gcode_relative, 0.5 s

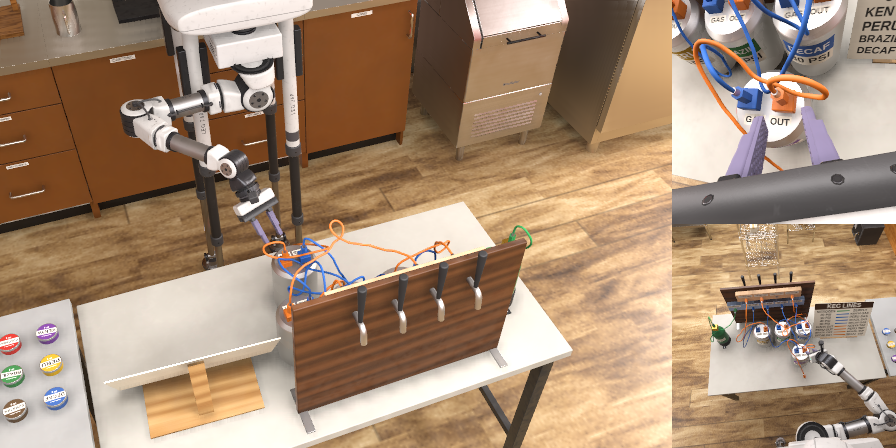R 701 -95 998, 56 27 -78, 29 -95 -12, 35. Base. Camera 2066 -445 2450, -66 26 -71, 36 93 1

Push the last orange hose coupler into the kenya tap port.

G91 G1 X-33.1 Y-17.1 Z-2.7 A6.0 B22.6 C-27.1 S35.5
